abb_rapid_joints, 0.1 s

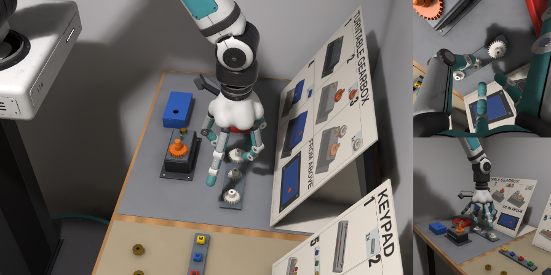R joints 3 33 114 1 33 -2, 541 -22 76, 0 1 -100, 100 -3 0, 46, tips 0 -31 147, 113 -36 130, 18 25 147, -18 25 146, -109 -35 133. Torso joints 755. Camera 589 -782 835, -10 71 -69, 99 12 -2
MoveAbsJ [3.0,33.0,113.8,0.9,33.0,-2.2], vmax, fine, tool0;
g_MoveTo 45.8;
Set_thumb [0.0,-30.9,146.6];
Set_index [112.6,-36.2,129.5];
Set_middle [18.3,25.1,146.5];
Set_ring [-18.0,24.9,146.4];
Set_little [-108.7,-35.3,133.0];
Set_torso [755.0];

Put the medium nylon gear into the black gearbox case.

MoveAbsJ [8.4,33.6,112.7,0.3,33.4,-7.0], vmax, fine, tool0;
g_MoveTo 46.0;
Set_thumb [0.0,-31.0,146.6];
Set_index [112.7,-36.2,129.8];
Set_middle [18.4,25.2,146.5];
Set_ring [-18.1,24.7,146.4];
Set_little [-111.0,-36.4,130.7];
